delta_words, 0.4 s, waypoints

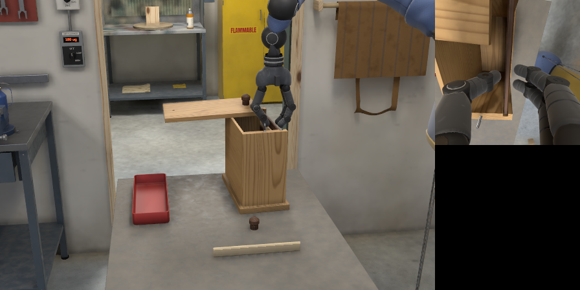R 172 537 1706, 1 100 -2, 98 -1 17, 22, tips 0 -23 176, 15 21 178, -15 21 178. Base. Camera 797, 0 34 94, 100 1 0

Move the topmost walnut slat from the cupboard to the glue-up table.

R right 1 down 9 tipaway 0 open 1t500500500i500500500m500500500 B500500500
